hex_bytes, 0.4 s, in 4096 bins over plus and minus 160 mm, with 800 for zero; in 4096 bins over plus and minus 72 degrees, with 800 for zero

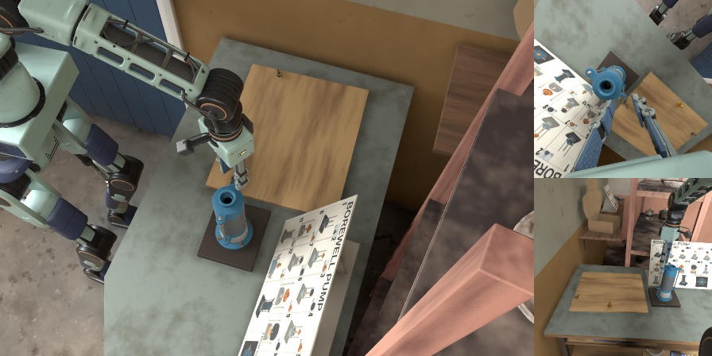R -92 998 511, 0 100 0, -62 0 78, 40. Base. Camera 2054, -2 89 45, 100 2 0

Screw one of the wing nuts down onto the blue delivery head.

8038028088037FE2FEB67800800800
